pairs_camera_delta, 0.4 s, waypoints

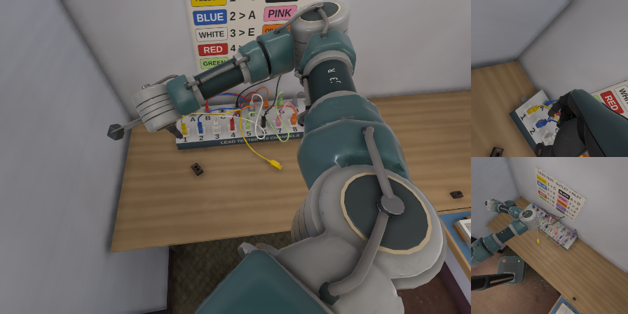R -172 -88 630, 16 41 90, -42 -79 44, 32, tips 15 15 124, 15 80 126, 6 44 75, -10 40 66, -21 39 60. Base. Head -45 57. Camera 697, 0 -54 -84

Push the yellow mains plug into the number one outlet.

position x=+55 y=+12 z=-9 rotation rx=-7.2 ry=-19.4 rz=-15.4 grip=-1 thumb thumb_x=+0 thumb_y=+0 thumb_z=+0 index index_x=+0 index_y=+0 index_z=+0 middle middle_x=+0 middle_y=+0 middle_z=+0 little little_x=+0 little_y=+0 little_z=+0 | base forward=+0 left=+0 turn_left=+0.0
